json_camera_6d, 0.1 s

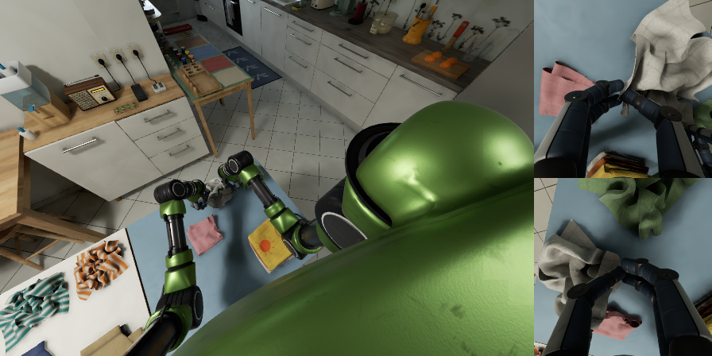R -167 42 865, -1 53 85, 96 25 -15, 0, tips 0 -4 142, 12 5 145, -12 4 144. L -290 113 820, 0 52 85, 48 -75 46, 0, tips 0 6 142, 12 -7 144, -12 -7 144. Base. Camera 1649, 0 -53 -85
{"right": {"position": [-0.167, 0.042, 0.865], "rotation": [0.291, -0.811, 0.508, 0.957, 0.250, -0.150], "gripper": 0.000, "thumb": [0.000, -0.004, 0.142], "index": [0.012, 0.005, 0.145], "middle": [-0.012, 0.004, 0.144]}, "left": {"position": [-0.290, 0.113, 0.820], "rotation": [-0.878, -0.409, 0.250, 0.479, -0.747, 0.462], "gripper": 0.000, "thumb": [0.000, 0.006, 0.142], "index": [0.012, -0.007, 0.144], "middle": [-0.012, -0.007, 0.144]}, "base": [0.000, 0.000, 0.000]}

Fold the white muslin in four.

{"right": {"position": [-0.167, 0.041, 0.863], "rotation": [0.291, -0.811, 0.508, 0.957, 0.249, -0.150], "gripper": 0.000, "thumb": [0.000, 0.002, 0.140], "index": [0.012, -0.001, 0.142], "middle": [-0.012, 0.000, 0.142]}, "left": {"position": [-0.290, 0.112, 0.818], "rotation": [-0.880, -0.405, 0.248, 0.475, -0.748, 0.463], "gripper": 0.000, "thumb": [0.000, 0.002, 0.140], "index": [0.012, -0.002, 0.142], "middle": [-0.012, -0.003, 0.142]}, "base": [0.000, 0.000, 0.000]}
